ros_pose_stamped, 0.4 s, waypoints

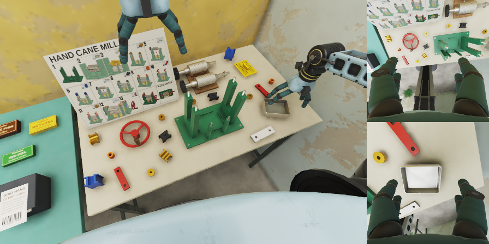R 437 -531 81, 0 0 -100, -34 -94 0, 112, tips 19 -66 131, 19 66 131, -19 66 131, -19 -66 131. L 461 -29 398, 0 0 -100, 0 -100 0, 112, tips 19 66 131, 19 -66 131, -19 -66 131, -19 66 131. Base. Camera 118 -18 650, 48 -11 -87, -23 -97 0
right_pose: {position: {x: 0.4371, y: -0.5308, z: 0.0807}, orientation: {x: 0.985, y: -0.170, z: 0.001, w: 0.000}}
right_gripper: {position: 0.1117}
right_thumb: {thumb_x: 0.0186, thumb_y: -0.0659, thumb_z: 0.1311}
right_index: {index_x: 0.0186, index_y: 0.0657, index_z: 0.1312}
right_middle: {middle_x: -0.0186, middle_y: 0.0657, middle_z: 0.1312}
right_ring: {ring_x: -0.0186, ring_y: -0.0657, ring_z: 0.1312}
left_pose: {position: {x: 0.4612, y: -0.0290, z: 0.3978}, orientation: {x: -1.000, y: 0.000, z: 0.001, w: 0.001}}
left_gripper: {position: 0.1117}
left_thumb: {thumb_x: 0.0185, thumb_y: 0.0661, thumb_z: 0.1310}
left_index: {index_x: 0.0186, index_y: -0.0661, index_z: 0.1310}
left_middle: {middle_x: -0.0186, middle_y: -0.0661, middle_z: 0.1310}
left_ring: {ring_x: -0.0186, ring_y: 0.0661, ring_z: 0.1310}
base: {forward: 0.0000, left: 0.0000, turn_left: 0.000}

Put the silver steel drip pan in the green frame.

right_pose: {position: {x: 0.4461, y: -0.5153, z: 0.0414}, orientation: {x: 0.985, y: -0.174, z: 0.000, w: -0.001}}
right_thumb: {thumb_x: 0.0186, thumb_y: -0.0658, thumb_z: 0.1312}
left_pose: {position: {x: 0.4614, y: -0.0296, z: 0.3970}, orientation: {x: -1.000, y: 0.000, z: 0.000, w: 0.001}}
